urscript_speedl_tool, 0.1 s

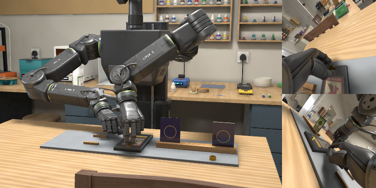R -81 349 1117, 20 89 -41, 38 -45 -81, 0, tips 28 65 79, 25 93 102, 4 34 54, -8 32 50, -19 31 46. L -39 315 1002, 0 100 0, -31 0 95, 12, tips 13 -26 104, 20 -50 106, 5 -51 105, -8 -34 55, -18 -33 50. Base. Camera 354, 0 17 99, 100 0 0

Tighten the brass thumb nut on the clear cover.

speedl(in_tool([0.000, 0.000, 0.000, 0.00, 0.00, 0.00]), a=5) # right
rq_move(255) # right
set_thumb([0.000, 0.000, 0.000]) # right
set_index([0.000, 0.000, 0.000]) # right
set_middle([0.000, 0.000, 0.000]) # right
set_ring([0.000, 0.000, 0.000]) # right
set_little([0.000, 0.000, 0.000]) # right
speedl(in_tool([-0.009, -0.002, 0.001, 0.00, -0.01, 2.11]), a=5) # left
rq_move(255) # left
set_thumb([0.004, -0.036, -0.011]) # left
set_index([-0.004, 0.011, -0.001]) # left
set_middle([0.004, 0.023, -0.002]) # left
set_ring([0.000, 0.000, 0.000]) # left
set_little([0.000, 0.000, 0.000]) # left
set_base([0.000, 0.000, 0.00])
